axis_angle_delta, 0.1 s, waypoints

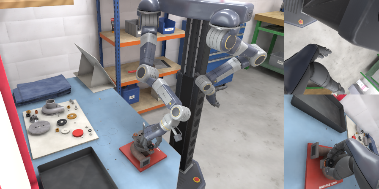R 406 110 101, -13 -14 -98, 75 -66 0, 23, tips 14 27 125, 24 65 126, 6 65 125, -10 41 57, -22 41 51. L -148 187 190, -91 39 -14, -2 29 96, 96, tips 15 12 123, 21 -106 124, 4 -106 125, -13 -107 122, -28 -104 102. Base. Camera 1070 609 869, -66 -56 -50, -66 75 3

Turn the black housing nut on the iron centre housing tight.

right position: 0.0 -0.1 0.0; rotation: 0.00 0.00 1.00 35.9; gripper: 2.7; thumb: 0.0 -0.2 0.0; index: 0.0 0.2 0.0; middle: 0.0 0.2 0.0; ring: 0.0 0.0 0.0; little: 0.1 -0.1 0.0
left position: 0.0 -0.1 0.0; rotation: 0.37 -0.75 -0.55 0.4
base: 0.0 0.0 0.0
